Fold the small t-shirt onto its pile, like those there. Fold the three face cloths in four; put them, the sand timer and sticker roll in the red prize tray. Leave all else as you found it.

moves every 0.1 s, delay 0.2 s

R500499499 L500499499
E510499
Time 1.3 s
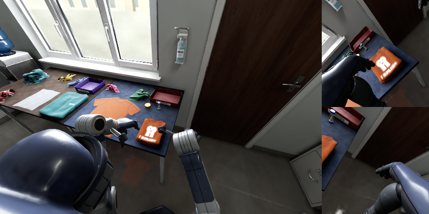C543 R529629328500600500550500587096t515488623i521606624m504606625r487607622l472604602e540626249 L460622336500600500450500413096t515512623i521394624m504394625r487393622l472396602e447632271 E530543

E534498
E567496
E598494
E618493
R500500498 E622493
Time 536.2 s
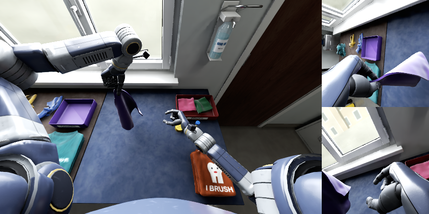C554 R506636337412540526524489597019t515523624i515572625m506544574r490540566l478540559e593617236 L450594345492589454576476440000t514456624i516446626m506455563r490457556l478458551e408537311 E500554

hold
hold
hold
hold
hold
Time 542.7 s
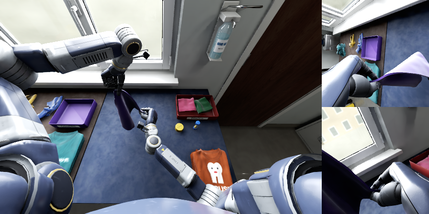C554 R471640351432540562560482578000t515537625i516553626m506544573r490540565l479540559e545630244 L450594345492589454576476440000t514456624i516446626m506455563r490457556l478458551e408537311 E500554

Rt502524492i504481492m500500497l500500498
Rm500500497r500500497l500500498
Rm500500497r500500497l500500498
Rm500500497l500501498
Rm500500497r500501497l500501498 Li510545470
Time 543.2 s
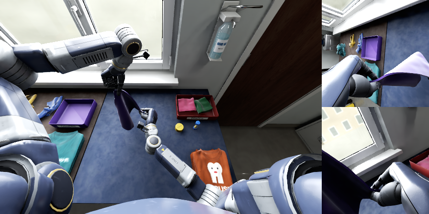C554 R471640351432540562560482578000t515537626i516552626m506544569r491540561l479540555e545630244 L450594345492589454576476440000t514456624i516446626m506455563r490457556l478458551e408537311 E500554

Rm500500497l500501498
Rr499501498l500501498
Rm500501498r499501499
Rl500501499
Rr500502499
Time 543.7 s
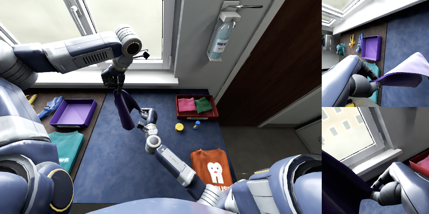C554 R471640351432540562560482578000t515537626i516552626m506544564r490541557l478541552e545630244 L450594345492589454576476440000t514456624i516446626m506455563r490457556l478458551e408537311 E500554

hold
hold
hold
hold
R502499499499499499500e497499497 L501499498501501500500e500496499
R504498499498498497500e498499496 L501499498502502500500e499492497
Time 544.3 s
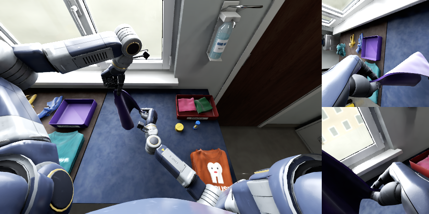C554 R471640351432540562560482578000t515537626i516552626m506545563r490543556l478542551e545630244 L450594345492589454576476440000t514456624i516446626m506455563r490457556l478458551e408537311 E500554

R506496498497498496500e500500498 L500499498503503499500e497490495
R508496499496498495500 L500500497504505498500
R508495499495497493500 L499501496505507498500
R509494498494497492500 L499502497505508498500
R510493498494496492500 L499502497506508498500
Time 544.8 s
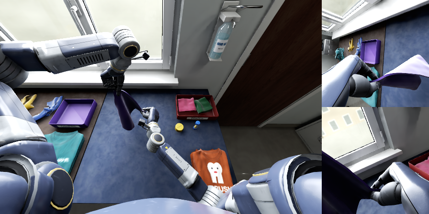C554 R473639351433548557556482581000t515537626i516552626m506545563r490543556l478542551e546630243 L450594344491591460571478433000t514456624i516446626m506455563r490457556l478458551e407534309 E500554

R510492498494496492500 L500503496507508498500
R509492497494496492500 L499503497507508498500e486511493
R509492497494496492500 L498503497506508497500
R509492497495495491500 L498504497506508497500
R509491496495494491500 L499504496506508498500
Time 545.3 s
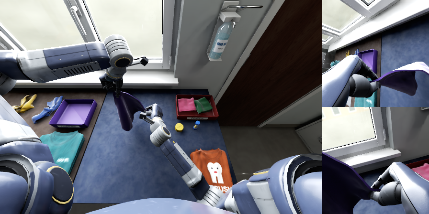C554 R478636349438564546548484586000t515537626i516552626m506545563r490543556l478542551e545630244 L449596344489595472559484421000t514456624i516446626m506455563r490457556l478458551e400536305 E500554

R508491496496494491500 L499504496506508497500e486513490
R509490496496495491500 L498505497506508496500
R509490496496495491500 L498507497506509496500
R508490496496494491500e479496499 L497508496506509496500
R508490495496494491500e477495500 L497509496506508496500
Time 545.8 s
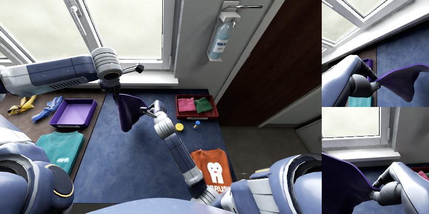C554 R483632348446577534536485592000t515537626i516552626m506545563r490543556l478542551e540629244 L448600343492598484545490411000t514456624i516446626m506455563r490457556l478458551e392541298 E500554

R508489495496495491500e475494500 L498509497506508496500e485518484
R508489496496495491500e473492501 L498509497506508496500e486520483
R508490496496495491500e474492503 L498509497506508496500
R508490495497495491500e475491503 L498508496505508496500
R508489495498495490500e475490502 L499508496505508495500i510545470
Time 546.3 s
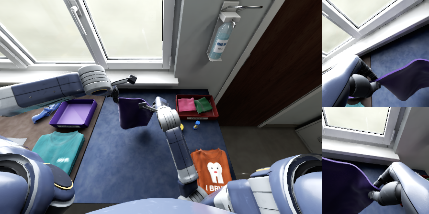C554 R488627345457587522524487596000t515537626i516552626m506545563r490543556l478542551e528626244 L446605342498600496530497405000t514456624i516446626m506455563r490457556l478458551e384549289 E500554

R507488495498495490500e474488501 L499507496505507494500
R507489495498495490500e475487501 L498507496504507493500
R507489495499495490500e480489503 L498507496504507493500
R507489495499495490500e481489503 L499506496504507493500
R507488495498495490500e479486502 L499506496504508493500
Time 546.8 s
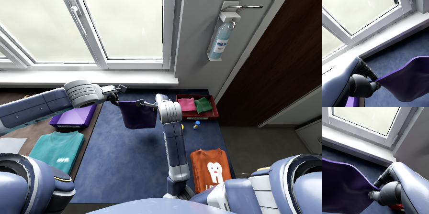C554 R492621343472595515512488599000t515537626i516552626m506545563r490543556l478542551e515620245 L445610341509600504516503401000t514456624i516446626m506455563r490457556l478458551e377556276 E500554

R507488495498496491500e478484501 L499506496504508494500
R506490495499496492500e482486501 L499506496503506494500
R504492495499497493500e487490501 L500505496503505495500
R503493497499498494500e492493502 L500503497502504497500
R503495498499498496500e495496503 L500501498501503497500
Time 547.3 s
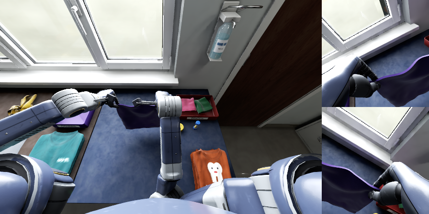C554 R496616341488599511502489599000t515537626i516552626m506545563r490543556l478542551e505613246 L445613340521597509504508400000t513456624i517446626m506455563r490457556l478458551e373563261 E500554

hold
L501500499
hold
hold
hold
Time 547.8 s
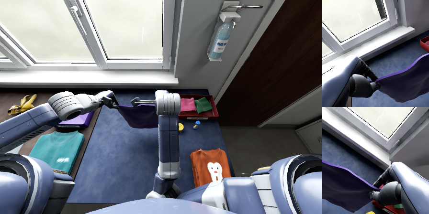C554 R496614340492599509499491600000t515537626i516552626m506545563r490543556l478542551e502611247 L445614339525596509501509400000t513456624i517446626m506455563r490457556l478458551e373564256 E500554

hold
L502499499
hold
hold
hold
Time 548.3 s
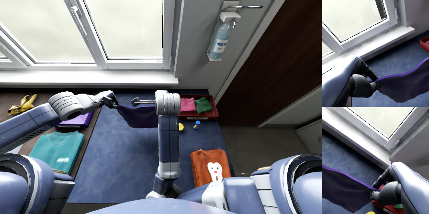C554 R496614340492599509499491600000t515537626i516552626m506545563r490543556l478542551e502611247 L445614339525596509501509400000t513456624i517446626m506455563r490457556l478458551e373564256 E500554

hold
hold
hold
hold
hold
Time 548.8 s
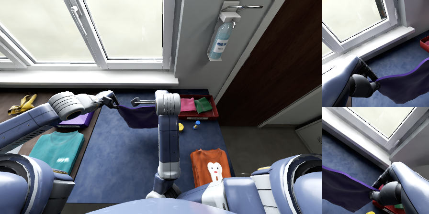C554 R496614340492599509499491600000t515537626i516552626m506545563r490543556l478542551e502611247 L445614339525596509501509400000t513456624i517446626m506455563r490457556l478458551e373565256 E500554

hold
R500500495 L500500495t507463477i509542473
R498500491 L498500491t506469483i507537479
R497502487i504480491 L496502487t505473486i506533483
R496504483501500501500 L494504484t505475488i506530485
R495509480 L492508482501501500500t504477490i505527487
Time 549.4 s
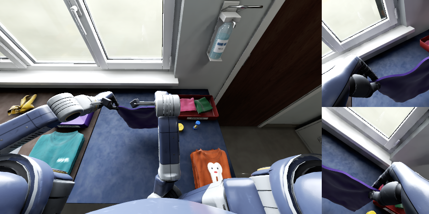C554 R496614338492599509499491600000t515537626i516552626m506545563r490543556l478542551e503612245 L444614338525596509501509400000t513456624i517447626m506455563r490457556l478458551e373565254 E500554

R495514480500500501500 L492513481t504478491i504525489
R497518484500500501500 L496518483t504479491i504524489
R500522489 L499522489t504480492i504523490
R501524497e526513496 L500524497e504517494
R501524504e520511501 L501524504t503480492i503522490e504517501
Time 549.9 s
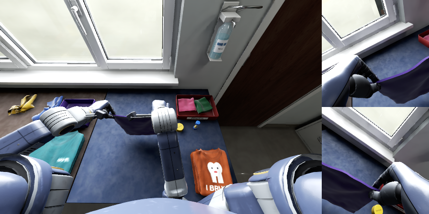C554 R493621329491599511500489599000t515538626i516552626m506545563r490543556l478542551e513618237 L440620329525596510500510401000t513459624i517448626m506455563r490457556l478458551e374568241 E500554

R501522511 L501522510i503521491e503516509
R501518516 L501518516t503481492e502514516
R501515520 L501514520e502512520
R501513522 L501512522t504481493e502509522
R501512523 L501512523e503509522
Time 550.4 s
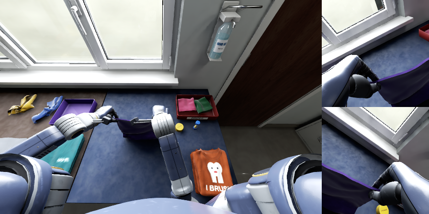C554 R493633333491599510500490599000t515538626i516552626m506545563r490543556l478542551e521622237 L440633333525596510500510400000t513458624i517447626m506455563r490457556l478458551e375577243 E500554

R501511523 L501512523e504510521
R501512521 L501512522e504508520
R501514520 L501513521e504508519
R501515520 L501514520e505508518
R501515520 L501515520e506508518
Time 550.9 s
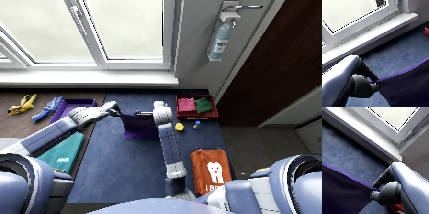C554 R493640346491599510500490600000t515538626i516552626m506545563r490543556l478542551e515620244 L440640345525596509500510400000t513459625i517447626m506455563r490457556l478458551e377582254 E500554

R501515520 L500515520e506507518
R501515520e489493513 L500515520e507507518
R501515520502500501500e486490511 L501515520502500501500e508509516
R501514520503500500500e486489510 L501514519503500501500e509511513
R502512517503500500500e488491510 L501512517503500500500e508510510
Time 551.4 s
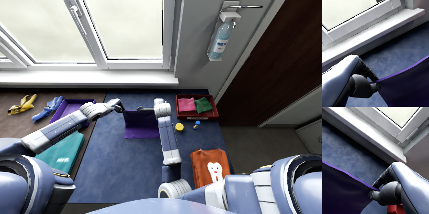C554 R493649357491599510500490600000t515538626i516552626m506545563r490543556l478542551e511618251 L440649357525596509500510400000t513458625i517447626m506455563r490457556l478458551e380586265 E500554

R501510513503500500500e493494508 L501510514503499500500e507509508
R501507510503500500500 L501507510503499500500
R501505506 L501504506502500500500
R501502503 L501502503
hold
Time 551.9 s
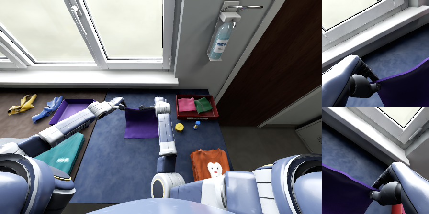C554 R493656366490599514499486599000t515538626i516552626m506545563r490543556l478542551e506614255 L440656366525596514500514401000t513459625i517447626m506455563r490457556l478458551e384591270 E500554

hold
hold
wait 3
Le506514492
Le511525486
Le515528485
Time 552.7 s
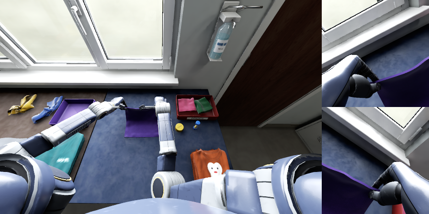C554 R492656368490598515499485599000t515538626i516552626m506545563r490543556l478542551e506614256 L440657367524596515500515401000t513459625i517447626m506455563r490457556l478458551e385591271 E500554

Le517527486
L501499499e519527487
Le522527488
Le524526490
Le526524491
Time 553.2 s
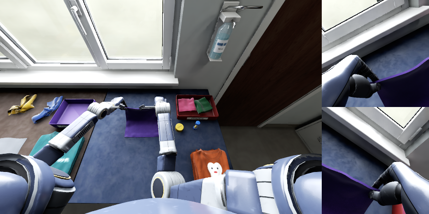C554 R493656368490598515499485599000t515538626i516552626m506545563r490543556l478542551e506614256 L440656367525596515500515401000t513459625i517447626m506455563r490457556l478458551e393606263 E500554

Le527522493
L501499499e528520494
Le529519496
Le529516497
Le528513499
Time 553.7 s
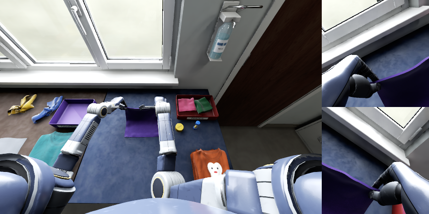C554 R492656368490598515499485599000t515538626i516552626m506545563r490543556l478542551e506614256 L440656367525596515500515401000t513459625i517447626m506455563r490457556l478458551e408618258 E500554

Le526511500
Le524510501
Le522508501
Le520506502
Le518504502
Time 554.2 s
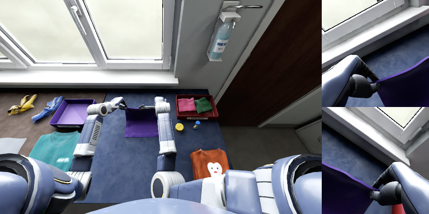C554 R492656368490598515499485599000t515538626i516552626m506545563r490543556l478542551e506614256 L440656367525596514500515401000t513459625i517447626m506455563r490457556l478458551e423626258 E500554

R501500499 Le516504502
R501503497501500500500 L501503498502500500500
R502506496503500501500 L501506496503500500500
R502510494504500501500 L501510493503499500500
R502515492504500500500 L502514492505500500500
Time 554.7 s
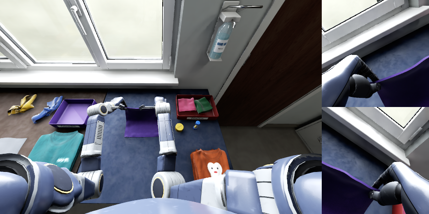C554 R492657367491598515499485599000t515538626i516552626m506545563r490543556l478542551e506614256 L440657367525596515500516401000t513459625i517447626m506455563r490457556l478458551e432628258 E500554

R502519488506500500500 L502518489507500500500
R502520485508501501500 L501519485508500500500
R502518482509500501500 L502517482509500500500
R502515481510500500500 L502515481510500500500
R502512482510500500500 L502513480510500500500
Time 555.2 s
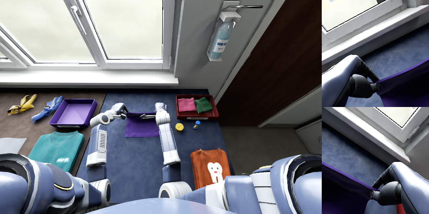C554 R493665363490596526500474597000t515538626i516553626m506545563r490543556l478542551e513619247 L440665362525594525500526403000t513459625i517447626m506455563r490457556l478458551e442630249 E500554

R501511481509500500500 L501511479509500501500
R502510479509501500500 L501510477508500501500
R502510476508500500500 L501510475508500500500
R500511473506499500500e456462491 L500509474507500500500
R500510472505500499500e461463497 L501508473505500501500
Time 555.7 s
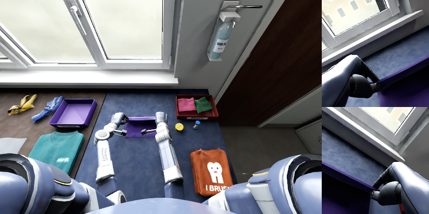C554 R494672354489590543501457590000t515538626i516553626m506545563r490543556l478542551e511617234 L441672352524588541501542409000t513459625i517447626m506455563r490457556l478458551e459629239 E500554

R499508472504500500500e476473496 L501507473505500501500
R502506473504500500500 L501506473505500500500
R503505476504500499500e491487495 L501505476504501500500
R502503480503501499500e490487499 L501503480503501500500
R501502485502500500500e492490501 L501502485
